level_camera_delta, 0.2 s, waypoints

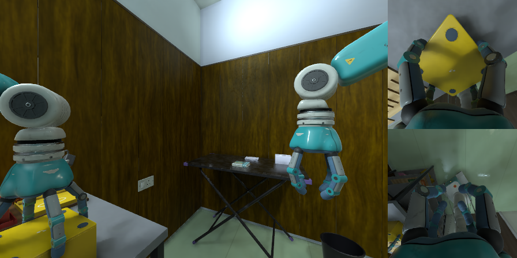R 246 122 307, -4 100 -2, 15 -1 -99, 36, tips 0 -25 123, 25 0 123, 0 25 123, -25 0 123. L -258 179 253, 0 100 0, 48 0 88, 110, tips 0 62 125, 64 0 124, 0 -62 125, -64 0 124. Base. Head 0 0. Camera 245, 0 0 100, 100 0 0

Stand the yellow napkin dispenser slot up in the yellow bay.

R499497500500501500503t500495500i505500500m500505500r495500500 L500498500501499500485t500462498i440500490m500559490r561500489 B500500500
